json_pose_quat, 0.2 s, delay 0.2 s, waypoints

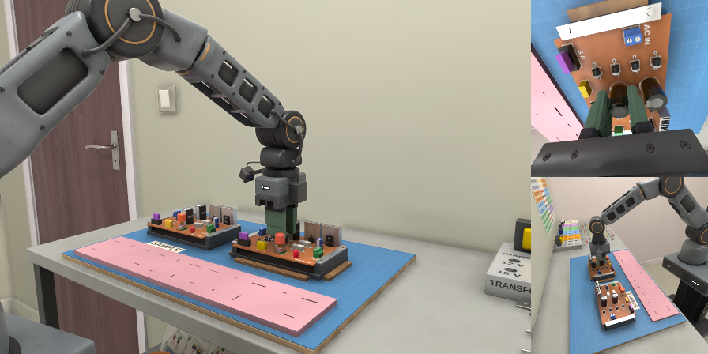R 560 -179 75, 0 0 -100, 98 -18 0, 23. Base. Camera -141 -496 306, 88 44 -17, 44 -90 -1
{"arm": {"position": [0.560, -0.179, 0.075], "rotation": [0.000, 0.769, 0.640, 0.000], "gripper": 0.023}, "base": [0.000, 0.000, 0.000]}

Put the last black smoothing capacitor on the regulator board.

{"arm": {"position": [0.558, -0.178, 0.059], "rotation": [0.001, 0.769, 0.640, -0.002], "gripper": 0.000}, "base": [0.001, 0.000, -0.001]}
